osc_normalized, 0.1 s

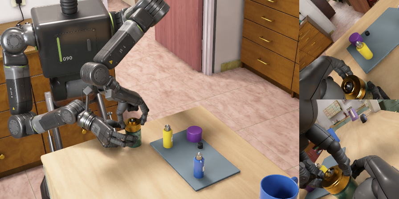R 509 93 39, 16 92 -34, 99 -17 0, 48, tips 16 12 124, 24 75 125, 6 75 125, -10 43 56, -22 42 51. L 506 99 85, 0 -1 -100, 2 -100 1, 47, tips 16 -15 124, 24 -77 125, 6 -77 125, -10 -40 64, -21 -39 58. Camera 1627 -186 841, -83 26 -50, 32 95 -4

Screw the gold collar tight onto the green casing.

[0.000, 0.000, 0.000, 0.000, 0.000, 0.000, 0.30, 0.000, 0.000, 0.000, 0.000, 0.000, 0.000, 0.000, 0.000, 0.000, 0.000, 0.000, 0.000, 0.000, 0.000, 0.000, 0.004, 0.003, 0.003, -0.001, 0.003, -0.319, 0.33, -0.001, -0.017, 0.000, 0.000, 0.016, 0.000, -0.004, 0.016, -0.001, 0.000, 0.000, -0.014, 0.000, -0.007, -0.011]
